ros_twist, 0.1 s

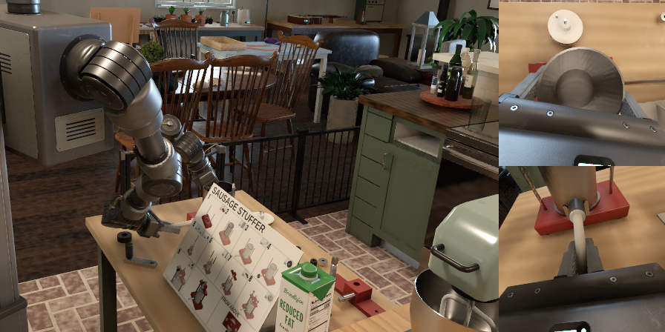R 506 -3 49, 84 -34 -42, -37 -93 0, 15. L 657 -66 133, 44 -36 -82, -64 -77 0, 104. Base. Camera -594 -1048 852, 76 54 -36, 60 -80 7

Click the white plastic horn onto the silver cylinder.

right_twist: {linear: {x: 0.000, y: 0.000, z: 0.000}, angular: {x: 0.00, y: 0.00, z: 0.00}}
right_gripper: {position: 0.009}
left_twist: {linear: {x: -0.003, y: -0.005, z: 0.000}, angular: {x: 0.00, y: 0.00, z: 0.00}}
left_gripper: {position: 0.094}
cmd_vel: {linear: {x: 0.000, y: 0.000}, angular: {z: 0.00}}
